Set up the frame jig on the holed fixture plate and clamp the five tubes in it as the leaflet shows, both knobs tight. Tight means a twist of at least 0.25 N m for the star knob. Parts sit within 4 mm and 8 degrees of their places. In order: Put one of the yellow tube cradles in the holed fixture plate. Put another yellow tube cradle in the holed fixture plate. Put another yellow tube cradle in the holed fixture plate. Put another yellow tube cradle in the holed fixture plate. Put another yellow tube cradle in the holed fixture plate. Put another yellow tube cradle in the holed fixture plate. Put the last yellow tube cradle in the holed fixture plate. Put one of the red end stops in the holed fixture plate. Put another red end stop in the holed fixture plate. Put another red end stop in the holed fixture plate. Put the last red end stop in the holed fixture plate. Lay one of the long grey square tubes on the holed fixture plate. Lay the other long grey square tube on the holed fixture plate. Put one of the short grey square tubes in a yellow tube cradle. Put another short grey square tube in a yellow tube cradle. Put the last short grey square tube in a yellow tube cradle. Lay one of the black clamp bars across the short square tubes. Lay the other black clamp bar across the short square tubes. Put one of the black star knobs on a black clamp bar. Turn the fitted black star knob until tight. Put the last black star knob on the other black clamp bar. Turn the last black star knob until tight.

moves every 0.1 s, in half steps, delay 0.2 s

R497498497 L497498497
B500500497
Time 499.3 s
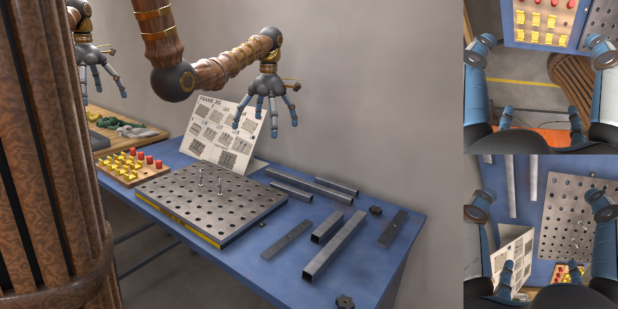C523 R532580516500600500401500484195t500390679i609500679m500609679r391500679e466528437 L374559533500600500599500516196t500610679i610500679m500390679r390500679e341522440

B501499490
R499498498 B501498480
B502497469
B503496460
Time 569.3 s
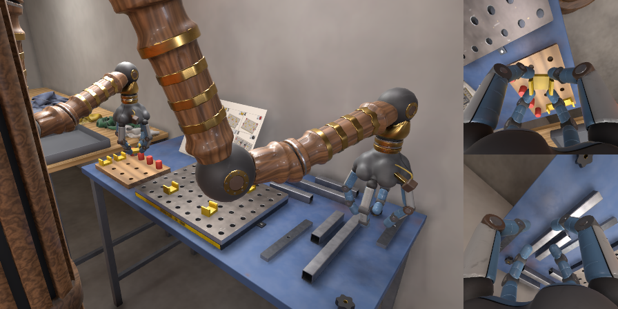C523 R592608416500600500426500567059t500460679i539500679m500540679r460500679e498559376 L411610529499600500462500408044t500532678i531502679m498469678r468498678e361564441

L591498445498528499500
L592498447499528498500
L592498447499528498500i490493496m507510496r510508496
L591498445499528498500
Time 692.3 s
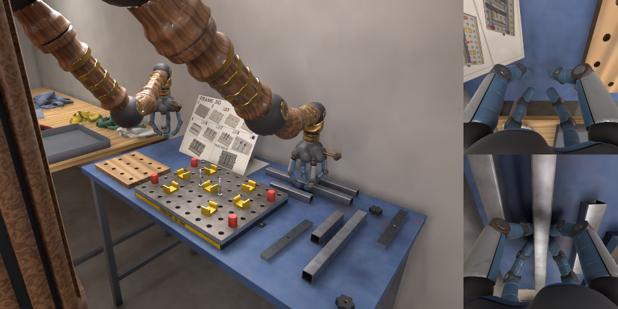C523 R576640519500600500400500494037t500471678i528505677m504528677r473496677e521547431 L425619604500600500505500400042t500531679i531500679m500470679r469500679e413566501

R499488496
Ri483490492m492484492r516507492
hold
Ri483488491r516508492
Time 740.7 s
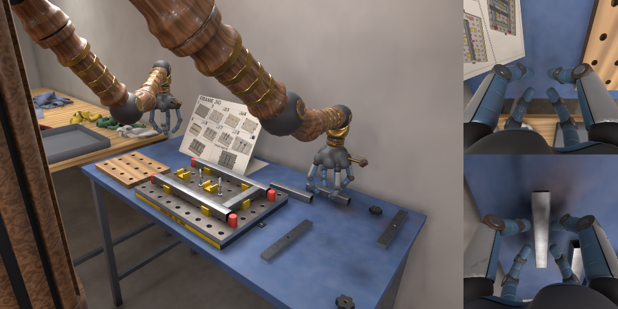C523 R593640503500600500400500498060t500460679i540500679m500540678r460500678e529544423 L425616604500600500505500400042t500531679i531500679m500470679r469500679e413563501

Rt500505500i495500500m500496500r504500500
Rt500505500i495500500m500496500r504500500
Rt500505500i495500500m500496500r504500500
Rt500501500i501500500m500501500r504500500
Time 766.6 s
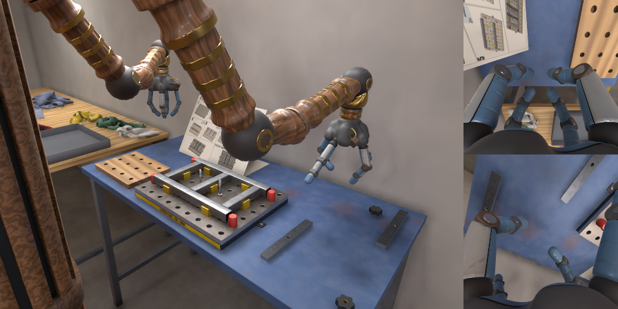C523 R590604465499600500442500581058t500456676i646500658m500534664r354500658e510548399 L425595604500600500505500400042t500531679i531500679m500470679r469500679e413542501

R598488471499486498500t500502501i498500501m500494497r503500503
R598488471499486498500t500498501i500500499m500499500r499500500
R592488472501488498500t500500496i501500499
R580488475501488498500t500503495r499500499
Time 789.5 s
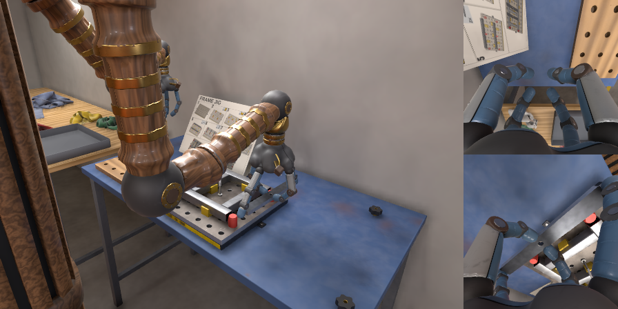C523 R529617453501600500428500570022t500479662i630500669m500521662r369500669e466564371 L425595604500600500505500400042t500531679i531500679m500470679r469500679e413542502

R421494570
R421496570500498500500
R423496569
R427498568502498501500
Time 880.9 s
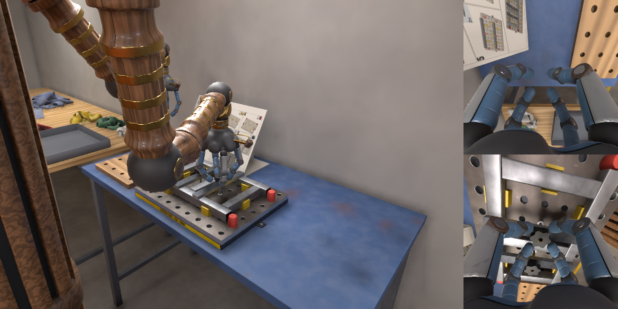C523 R492619488500600500406500466046t500467679i534500678m500533679r467500679e463562389 L425596604500600500505500400042t500531679i531500679m500470679r469500679e413542501

R501498498500428500500t500504500i496500500m500495500r504500500
R499500496500468500500t500504500i496500500m500495500r505500500
Rt500504500i496500500m500495500
Rt500499500i496500500m500495500r505500500
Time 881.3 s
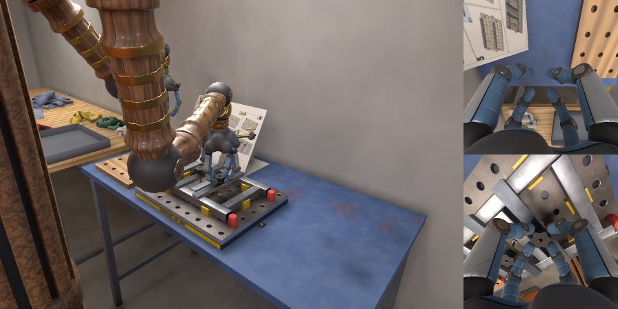C523 R492619488500600500447500415038t500471679i530500678m500528679r470500679e463562389 L425595604500600500505500400042t500531679i531500679m500470679r469500679e413542501

R501498498t500501500i500499500m500498500r501500500
R501498498500522500500t500507497i492500496m500491495r508500496
R501500498500560500500t500513494i485500492m500483491r515500492
R501500498500586500500t500515492i480500489m500478487r521500488
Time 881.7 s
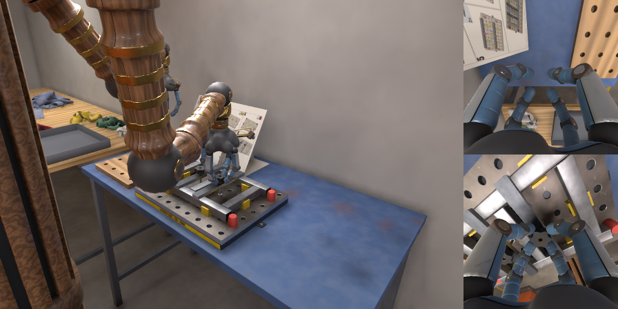C523 R492619488500600500449500414035t500471679i528500679m500526680r473500679e463562388 L425595604500600500505500400042t500531679i531500679m500470679r469500679e413542501

R501498498500592500500m499479489r520499490
R501498496500592500500i482500491r519499490
R499496496502594499500
R499496496500594500500e490498509
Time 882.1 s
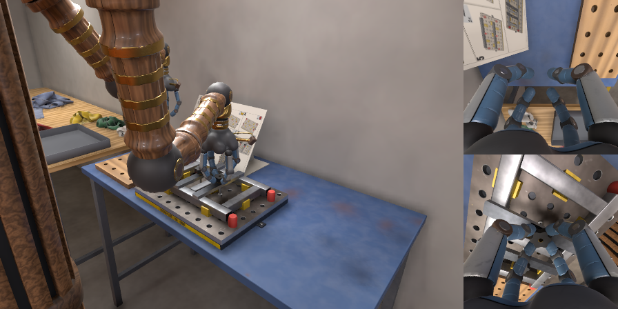C523 R492619488500600500410500456032t500474678i526500678m500525679r475500678e463562389 L424596604500600500505500400042t500531679i531500679m500470679r469500679e413542502

R501498496500594500500
R499498496500592500500
R501496496500592500500
R501496496500594500500
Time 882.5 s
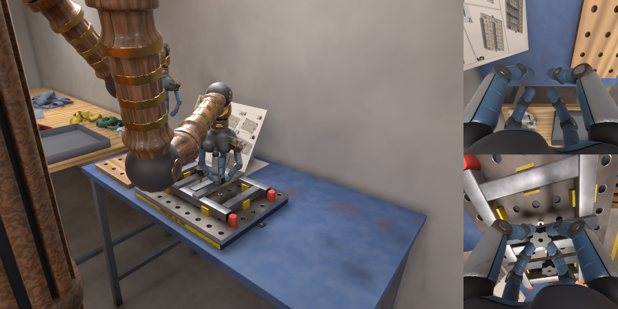C523 R492619489500600500404500527032t500474678i526500678m500525679r475500678e462562389 L425596604500600500505500400042t500531679i531500679m500470679r469500679e413542501

R499496496500594500500
R499496496500592500500
R499496496500592500500
R499496496500592500500
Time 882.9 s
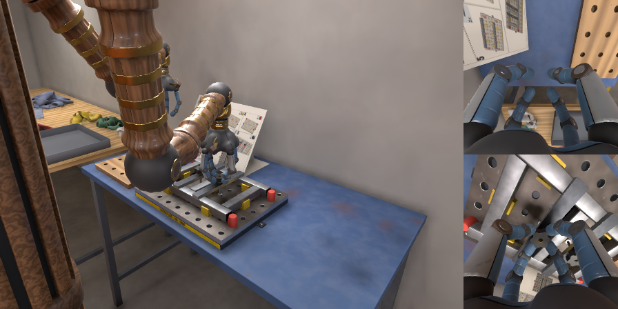C523 R492619489500600500446500584032t500474678i526500678m500525679r475500678e462562389 L425596604500600500505500400042t500531679i531500679m500470679r469500679e413542501

R499496496501592502500e490498509
R499496496502594501500
R499496496500594500500
R499496496500592500500
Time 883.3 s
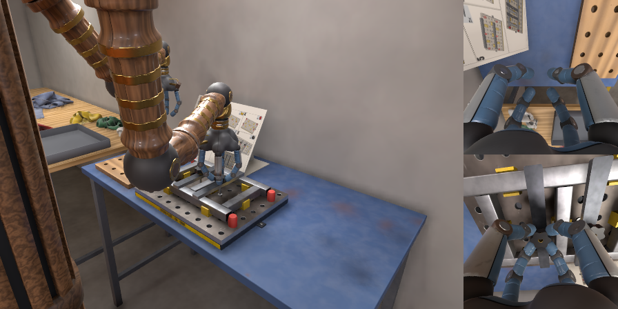C523 R492619489500600500514500599032t500474678i526500678m500525679r475500678e461562389 L425596604500600500505500400042t500531679i531500679m500470679r469500679e413542501

R499496496500592500500
R499496496500592500500
R499496496500592500500e488498509
R497496497502594499500
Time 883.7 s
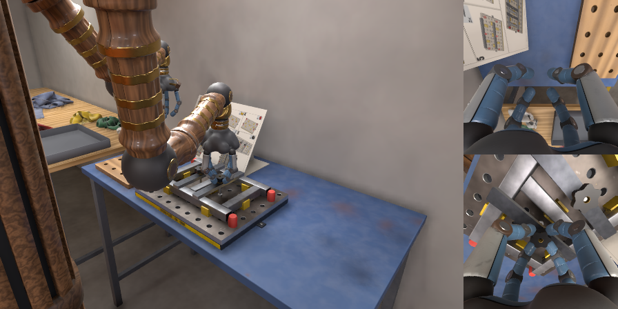C523 R492619488500600500576500565032t500474678i526500678m500525679r475500678e460562389 L425596604500600500505500400042t500531679i531500679m500470679r469500679e413542501

R497496497502594499500i483501491m499479488r519498489
R499496496500592500500
R499496498501592502500
R498496499502592499500e484496510
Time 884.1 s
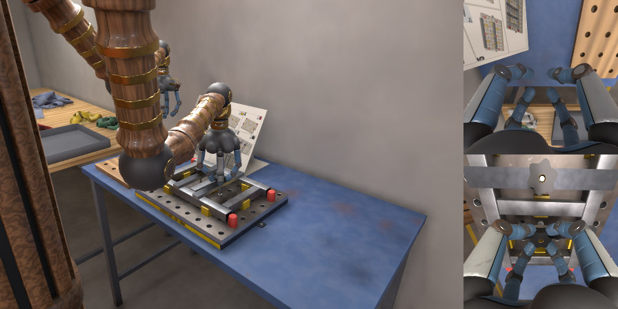C523 R492619488501600500600499498032t500474678i526500678m500525679r475500678e459562390 L425596604500600500505500400042t500531679i531500679m500470679r469500679e413542501

R499496498502594499500
R499496498500596500500
R499496498500596500500t500512494i485500492m500480489r518498491
R499496498502596499500t500505498i493500497m500491496r508499497
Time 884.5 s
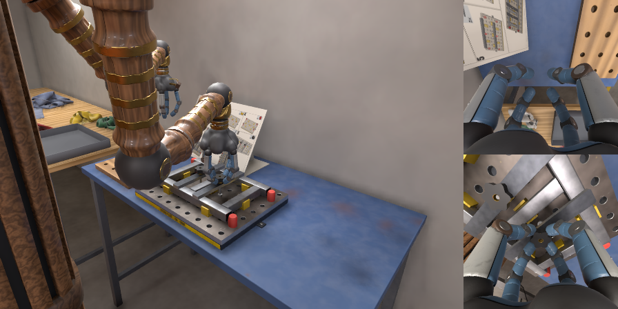C523 R492619488500600500573500432032t500474678i526501678m500525679r475500678e457561390 L425595604500600500505500400042t500531679i531500679m500470679r469500679e413542501

R499494498502596499500t500499500i501500500m500501500r499500500e480496511
R499496498500574500500t500499500
R499496498500532500500t500499500i502500500m500501500r499500500
R501498496500482500500t500498499i501500499m499501499r498500499
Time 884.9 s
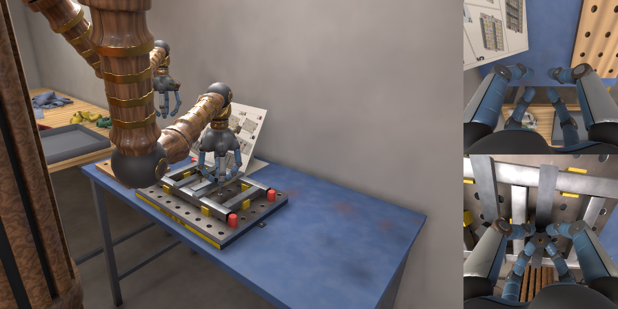C523 R492619488500600500500500400035t500472679i528501678m500527679r473500679e453561392 L425595604500600500505500400042t500531679i531500679m500470679r469500679e413542501

R501498496500436500500t500496499i503500499m499503499r496499499
R501498496500410500500t500497500i503500500
R499500496500402500500i502500500
R499500496500402500500t500499501i501500501m500503500r498500501
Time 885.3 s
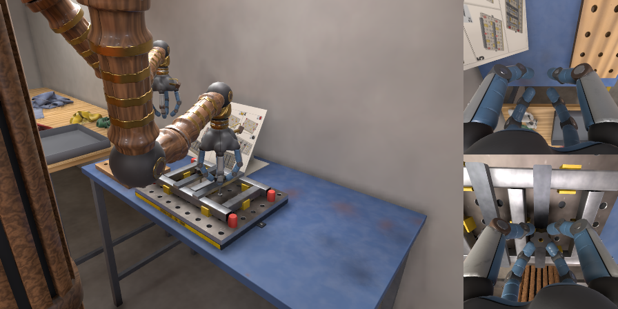C523 R492619488500600500516500401039t500470678i529501677m499529679r471500678e454561391 L424596604500600500505500400042t500531679i531500679m500470679r469500679e413542501

R501498496500404500500t500499500i501500501
R501498498500408500500t500499500i501499501r498500501
R499500498500408500500t500499500i501499500
R499500498500408500500
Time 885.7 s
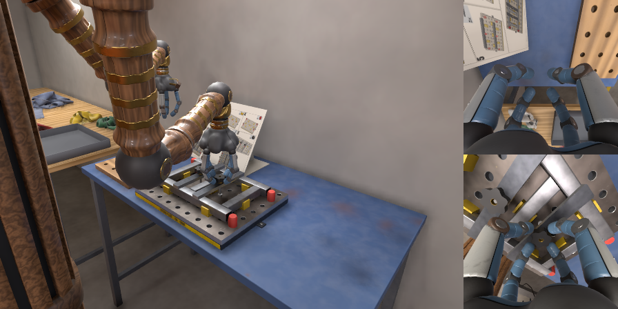C523 R492619488500600500579500439044t500468679i532501678m499532679r468500678e457561390 L425596604500600500505500400042t500531679i531500679m500470679r469500679e413542501

R499498496500408500500i501500500e499498504
R499498496500406500500
R499498498500406500500
R501498498500408500500
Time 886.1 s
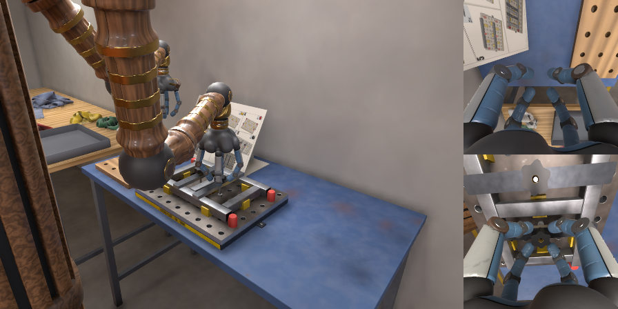C523 R492619488501600500600499507046t500467678i533500678m499533679r467500679e459562390 L425595604500600500505500400042t500531679i531500679m500470679r469500679e413542501

R501498498500408500500
R501500496500408500500
R499500496500408500500
R499498496500408500500
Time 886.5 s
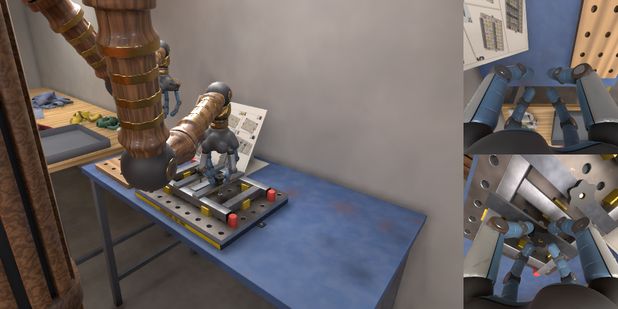C523 R492619488501600500570499571046t500467679i533500678m499533679r467500679e460562389 L425596604500600500505500400042t500531679i531500679m500470679r469500679e413542501

R501498498500408500500
R501500498500408500500
R499500498500408500500
R499498496500408500500e494498510
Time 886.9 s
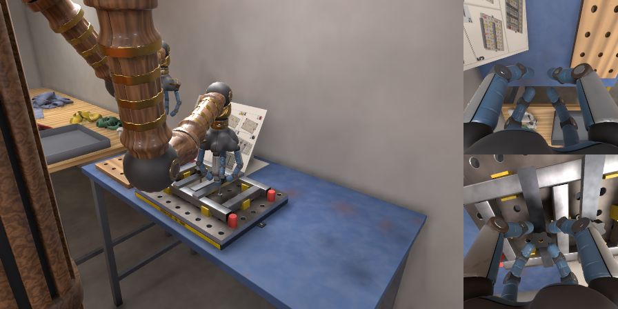C523 R492619488500600501506499600046t500467679i533500678m499533679r467500679e461562389 L425595604500600500505500400042t500531679i531500679m500470679r469500679e413542501

R499498496499406498500
R498498499499406498500
R501498498500408500500
R501498498500408500500
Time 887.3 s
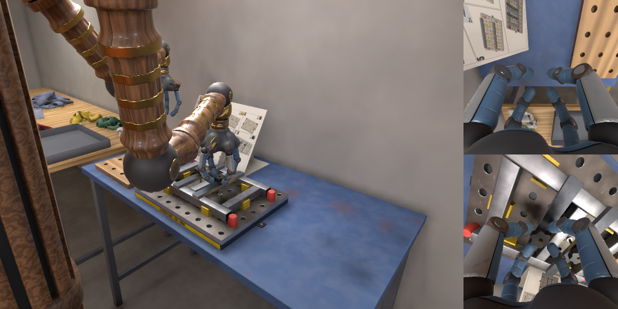C523 R492619488500600500438500578046t500467679i533500678m499533679r467500679e461562389 L425596604500600500505500400042t500531679i531500679m500470679r469500679e413542501

R501500496500408500500
R499498496500408500500
R499498496500408500500
R499498498500408500500
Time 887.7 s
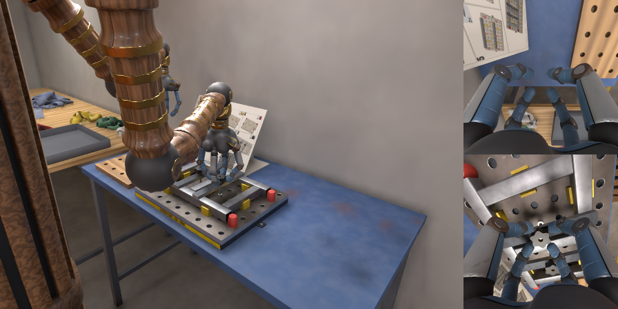C523 R492619488500600500402500518046t500467679i533500678m499533679r467500679e462562389 L425596604500600500505500400042t500531679i531500679m500470679r469500679e413542501

R499498498500408500500t500501500i499500500m501498500r502500500
R499498498502406499500t500504500i496500500m501496500r504500500
R501500496502408499500m500496500r505500500
R501498496500434500500t500504500i496500500m500495500r505500500
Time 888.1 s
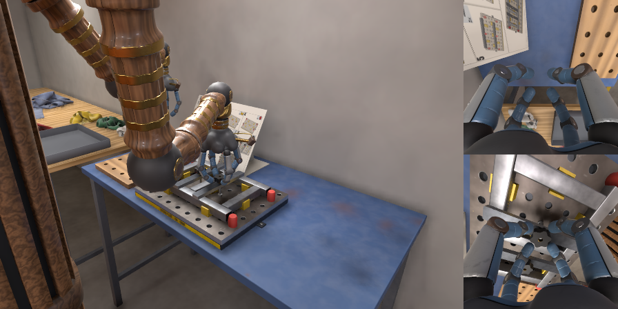C523 R492619488500600500414500448046t500467679i533500678m500533679r467500679e463562389 L425595604500600500505500400042t500531679i531500679m500470679r469500679e413542501

R499498498500470500500t500504500i496500500m500495500r505500500
Rt500504500i496500500m500495500r505500500
Rt500499500i499500500m500498500r502500500
Rt500505497i493500496m500492496r508500496
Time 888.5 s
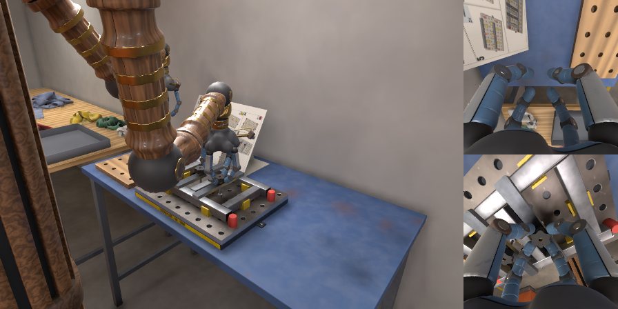C523 R492619488500600500449500414036t500472679i529500679m500528679r473500679e464562388 L425595604500600500505500400042t500531679i531500679m500470679r469500679e413542501

R501500496500526500500t500511495i485500493m500485492r515500492
R501500496500564500500t500515493i480500490m500480489r520500489
R501498498500588500500
R501498496500594500500t500513493e489500507
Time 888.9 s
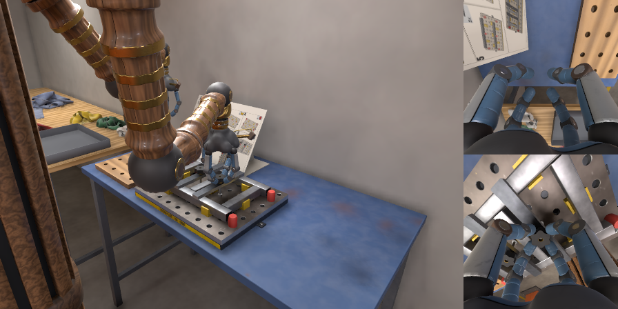C523 R492619488500600500437500422032t500473678i527500678m500525678r475500679e464562388 L424596604500600500505500400042t500531679i531500679m500470679r469500679e413542501

R499498496502592499500
R499498496500592500500
R501498496500592500500
R499498496500592500500
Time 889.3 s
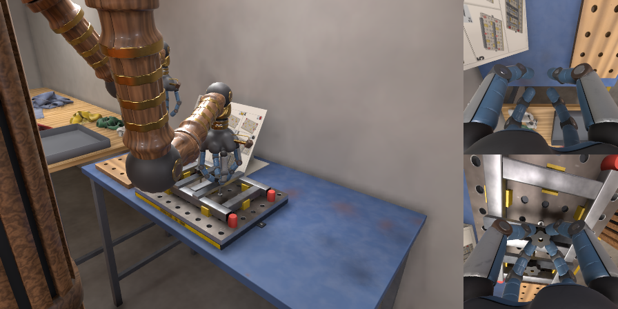C523 R492619489500600501402500483032t500474678i526500678m500525678r475500678e463562388 L424596604500600500505500400042t500531679i531500679m500470679r469500679e413542501

R499498496500592500500
R499498496500592500500
R499496496500594500500
R499496496501594502500
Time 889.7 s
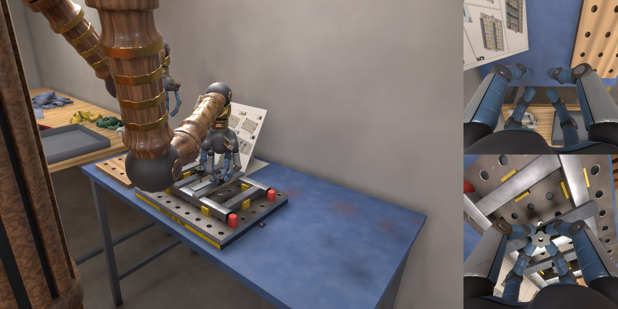C523 R492619489501600500415500552032t500474678i526500678m500525678r475500678e462562389 L425596604500600500505500400042t500531679i531500679m500470679r469500679e413542501

R499498496501592502500
R499496496500592500500e490498509
R499496496500592500500
R499498496500592500500
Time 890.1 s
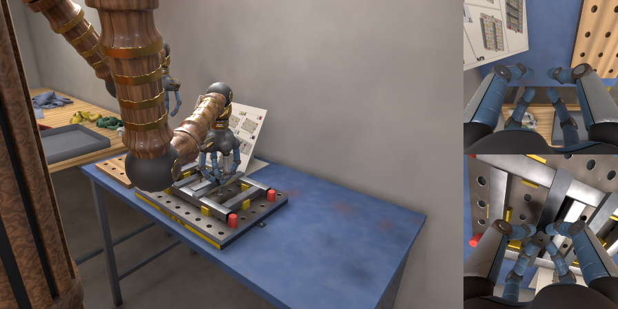C523 R492619489500600500470500596032t500474678i526500678m500526678r475500678e462562389 L425596604500600500505500400042t500531679i531500679m500470679r469500679e413542501

R499496496500592500500
R499496496502592499500
R499496496502592499500
R499496496500592500500
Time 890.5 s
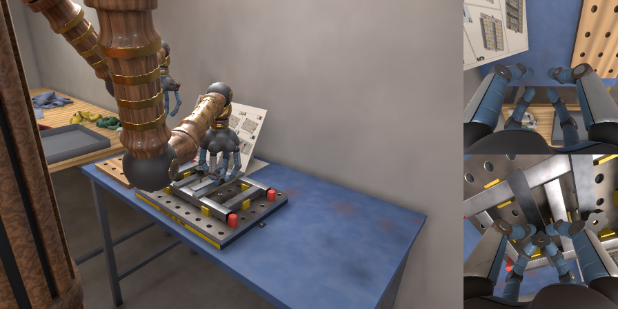C523 R492619488500600500549500587032t500474678i526500678m500526678r475500678e461562389 L425596604500600500505500400042t500531679i531500679m500470679r469500679e413542501

R499496496501592502500e487496512
R497496497502592501500
R498496499500594500500t500512494m497481490r519497490
R499496498500594500500
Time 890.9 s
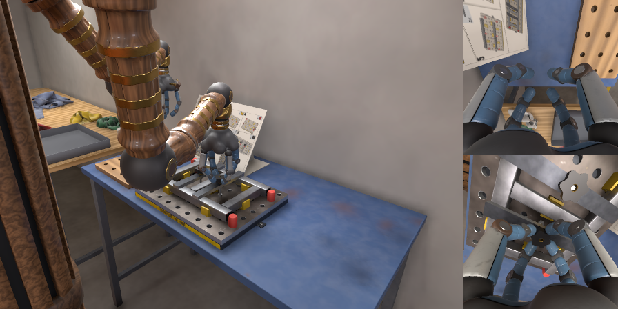C523 R492619488500600500591500542032t500474678i527499678m502526678r475501678e459562389 L425595604500600500505500400042t500531679i531500679m500470679r469500679e413542501

R498496499502594499500i481503490m495481490r519495490
R498496499502594499500
R500496500500594500500i481506490m492481490r518492490
R500496500500596500500i480508490m490481490r517490490e482496517
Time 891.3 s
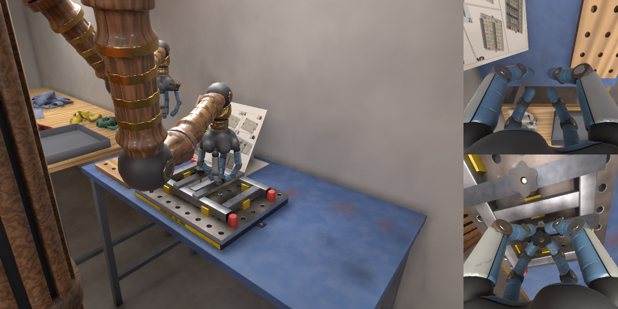C523 R492619488500600500596500472032t500474678i527497678m505526678r476503678e458562389 L425595604500600500505500400042t500531679i531500679m500470679r469500679e413542501

R499496498500590500500i482514491m487481490r518485490
R499496496500554500500i484516491m485481490r519481489
R499496496500520500500
Ri484517491m484482490
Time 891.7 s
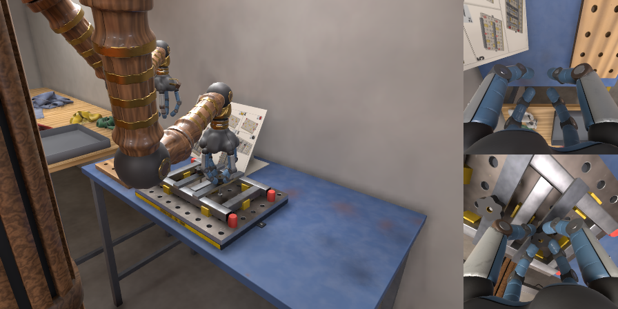C523 R492619489500600500560500420031t500474678i525494677m507525678r475507678e456561391 L425596604500600500505500400042t500531679i531500679m500470679r469500679e413542502

hold
Rt500509496i488511494m489486493r514489493
R499498496502500499500t500503499i497503499m497496499r504497499
Rt500499500i500499500m500501500r499500500
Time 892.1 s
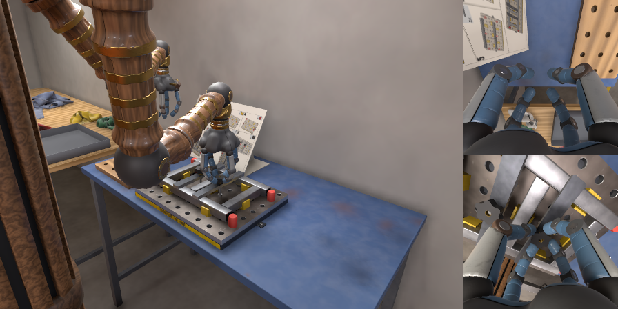C523 R492619489500600500557500418032t500474678i525495677m507525678r475506678e456561391 L425596604500600500505500400042t500531679i531500679m500470679r469500679e413542501

R501498498500502500500t500499500i501499500m500501500
R501496498t500498499i501500499m499501499r498499499
R501484498t500498499i502500499m499502499r498499499
R503470495
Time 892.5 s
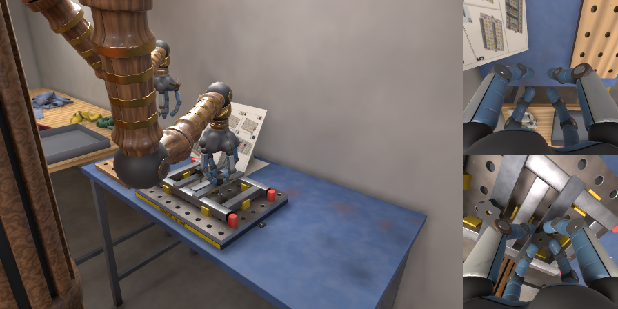C523 R492619489500600500558500418035t500472679i527493678m508527678r473507679e456561391 L424595604500600500505500400042t500531679i531500679m500470679r469500679e413542501

R509464487t500493501i508502501m497508501r491497501
R519464477t500487501i514504501m495514501r486496501
R538472457t500487501i515505501m495515501r485495501
R559482439t500491500i510504501m496510500
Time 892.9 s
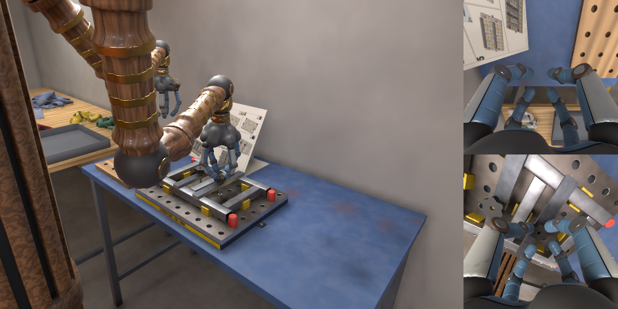C523 R494613487500600500557500418045t500467678i532494678m505532678r468505678e456561391 L424596604500600500505500400042t500531679i531500679m500470679r469500679e413542501

R567492431
R570496428m499502500r498499500
R570498426i501501500
R570500426
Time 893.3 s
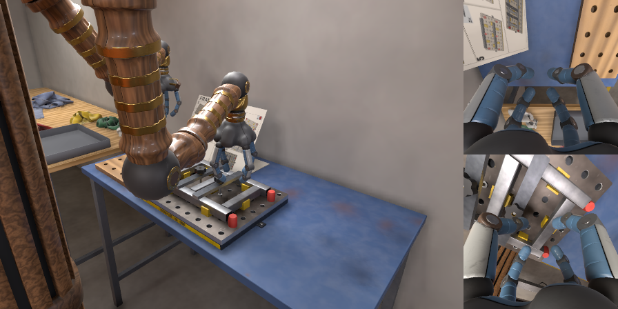C523 R506609475500600501557500418069t500455679i544499679m501544678r456501679e462563383 L425595604500600500505500400042t500531679i531500679m500470679r469500679e413542501

R568500429
R567502431
R562506435e521498470
R553508443e518498475
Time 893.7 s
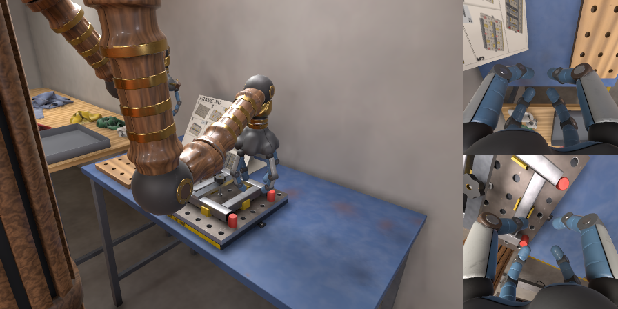C523 R522609459500600500557500418070t500455679i544500679m501544678r455500679e470564372 L425595604500600500505500400042t500531679i531500679m500470679r469500679e413542502

R537512459e511500485
R523512476
R510506489
hold
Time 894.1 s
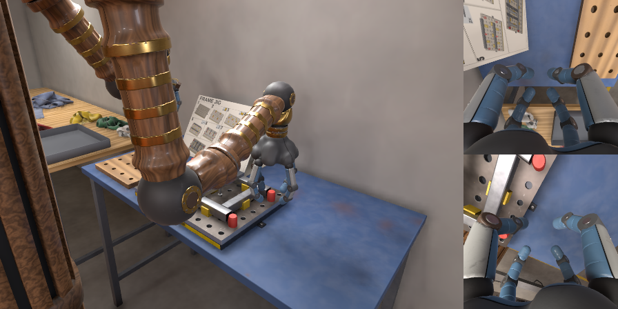C523 R533612449500600500557500418070t500455679i544500679m501545678r455500679e474564365 L425595604500600500505500400042t500531679i531500679m500470679r469500679e413542502

hold
hold
hold
R499500496
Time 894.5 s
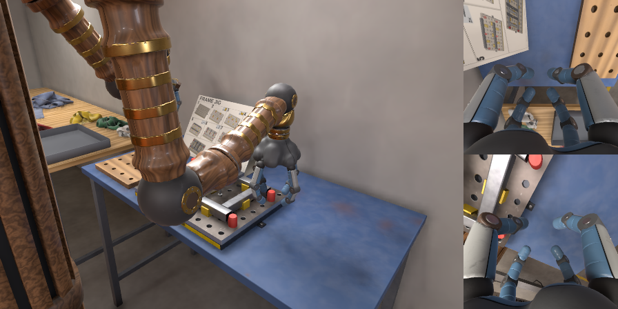C523 R533612448500600500557500418070t500455679i544500679m501545678r455500679e475564364 L425595604500600500505500400042t500531679i531500679m500470679r469500679e413542502

hold
hold
hold
hold
hold
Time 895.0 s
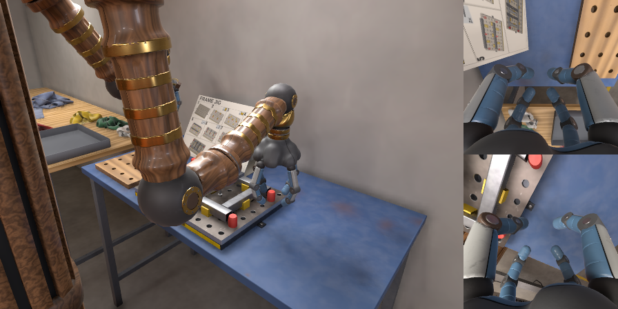C523 R533612448500600500557500418070t500455679i544500679m501545678r455500679e475564364 L425595604500600500505500400042t500531679i531500679m500470679r469500679e413542502

hold
hold
hold
hold
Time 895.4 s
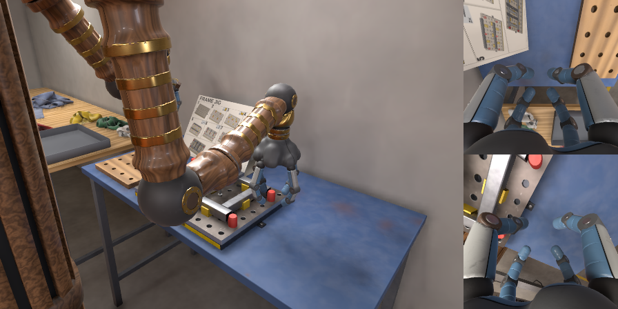C523 R533612448500600500557500418070t500455679i544500679m501545678r455500679e475564364 L425595604500600500505500400042t500531679i531500679m500470679r469500679e413542502

hold
hold
hold
hold
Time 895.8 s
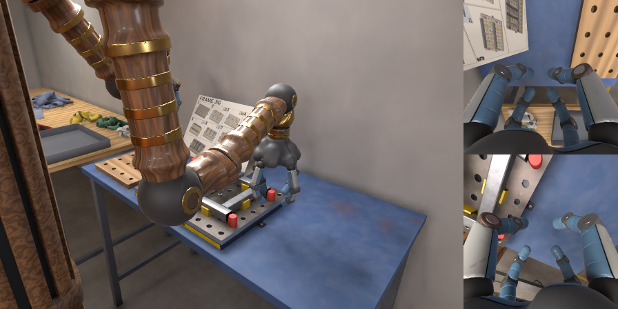C523 R533612448500600500557500418070t500455679i544500679m501545678r455500679e475564364 L425595604500600500505500400042t500531679i531500679m500470679r469500679e413542502

done
